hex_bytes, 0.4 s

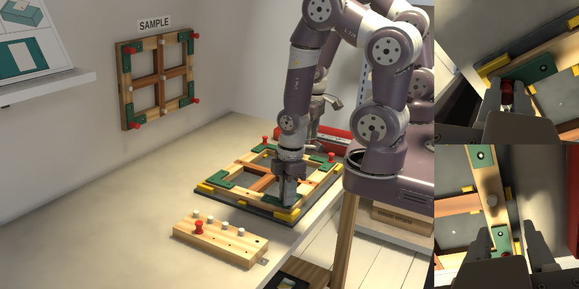R 312 560 1341, 0 100 0, 56 0 83, 46. L 194 600 1014, 1 100 -1, -28 1 96, 18. Base. Camera 647, 1 40 91, 100 -2 0

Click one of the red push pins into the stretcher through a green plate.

7FB8027FE80080080082B7FF80284380D7FA7FF9E4800800800
